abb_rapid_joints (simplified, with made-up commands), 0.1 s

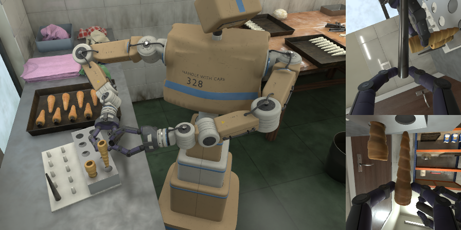R joints 53 83 -97 133 39 -24 -31, 457 -325 184, 94 29 -16, -29 96 1, 24, tips 0 -21 146, 0 20 146. L joints 83 -9 -99 60 3 5 69, 479 -264 247, 24 -96 -13, 26 19 -95, 15, tips 0 16 146, 0 -16 146. Torso joints 494. Base. Camera 1025 70 863, -75 -19 -63, -24 97 0
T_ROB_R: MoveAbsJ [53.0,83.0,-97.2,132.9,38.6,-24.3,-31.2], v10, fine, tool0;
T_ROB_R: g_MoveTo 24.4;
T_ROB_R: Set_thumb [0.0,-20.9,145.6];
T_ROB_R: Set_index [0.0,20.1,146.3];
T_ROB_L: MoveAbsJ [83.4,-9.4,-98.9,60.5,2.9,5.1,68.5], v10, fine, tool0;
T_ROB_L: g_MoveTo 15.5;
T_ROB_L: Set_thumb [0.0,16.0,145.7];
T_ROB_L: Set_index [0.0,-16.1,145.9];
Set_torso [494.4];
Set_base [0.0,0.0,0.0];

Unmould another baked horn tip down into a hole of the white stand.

T_ROB_R: MoveAbsJ [51.2,81.3,-97.9,130.9,39.9,-23.8,-32.5], v100, fine, tool0;
T_ROB_R: g_MoveTo 9.9;
T_ROB_R: Set_thumb [0.0,-16.3,144.0];
T_ROB_R: Set_index [0.0,13.5,143.5];
T_ROB_L: MoveAbsJ [81.8,-8.8,-95.8,61.6,0.2,3.7,73.5], v150, fine, tool0;
T_ROB_L: g_MoveTo 0.1;
T_ROB_L: Set_thumb [0.0,9.7,143.2];
T_ROB_L: Set_index [0.0,-7.3,142.5];
Set_base [0.1,0.0,0.0];
